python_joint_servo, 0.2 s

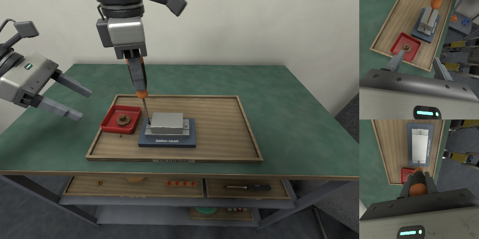R joints 125 -9 -107 69 -50 84 143, 405 107 195, 1 0 -100, -95 -30 -1, 29. L joints 29 62 -5 114 -74 93 -40, 388 253 139, 14 -64 -75, -98 -21 0, 75. Torso joints 363. Base. Head 3 46. Camera 120 4 376, 69 4 -72, 6 -100 0
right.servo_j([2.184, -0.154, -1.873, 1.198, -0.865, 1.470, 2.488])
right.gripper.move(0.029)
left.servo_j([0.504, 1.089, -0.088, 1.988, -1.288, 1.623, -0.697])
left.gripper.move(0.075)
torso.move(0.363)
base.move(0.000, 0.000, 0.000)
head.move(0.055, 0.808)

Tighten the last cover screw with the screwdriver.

right.servo_j([2.173, -0.155, -1.868, 1.190, -0.869, 1.478, 2.445])
right.gripper.move(0.019)
left.servo_j([0.506, 1.089, -0.089, 1.987, -1.288, 1.623, -0.697])
